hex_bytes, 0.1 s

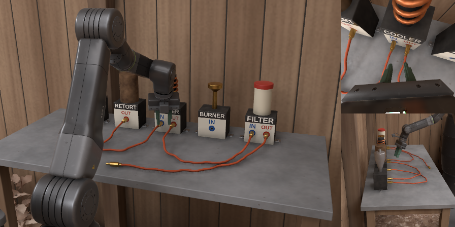R -31 508 1375, -2 92 38, 100 0 6, 30. Base. Camera 589, 0 33 94, 100 1 0

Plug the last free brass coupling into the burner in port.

78277A7CD85C80B73AB98800800800
